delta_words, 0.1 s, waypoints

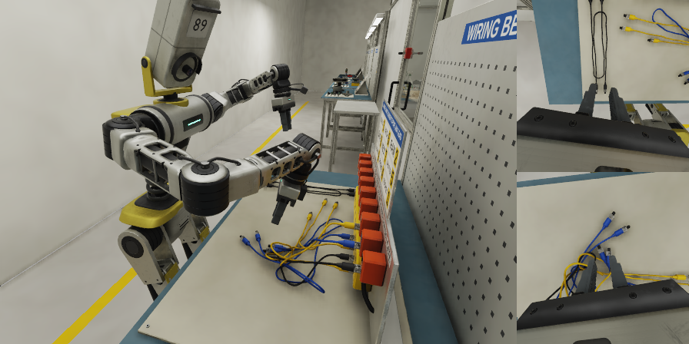R 52 412 680, -30 95 4, 14 0 99, 24. L 115 269 1120, 17 98 -10, -50 0 -87, 24. Base. Camera 530, 0 38 92, 100 0 0

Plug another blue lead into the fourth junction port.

R right 1 down 1 L right 0 tipaway 0 B500500500
